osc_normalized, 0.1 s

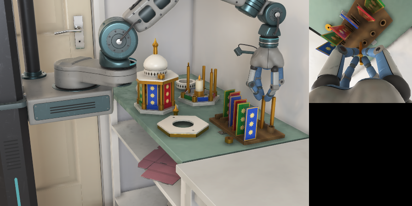R 623 -233 891, 0 0 -100, 100 -9 0, 17, tips 0 -18 157, 18 0 157, 0 18 157, -18 0 157. Base. Camera -173 -1286 1304, 34 88 -33, 93 -37 -1

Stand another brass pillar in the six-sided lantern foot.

[-0.001, 0.001, -0.014, 0.000, 0.000, 0.000, 0.78, 0.000, 0.000, 0.000, 0.000, 0.000, 0.000, 0.000, 0.000, 0.000, 0.000, 0.000, 0.000, 0.000, 0.000, 0.000]
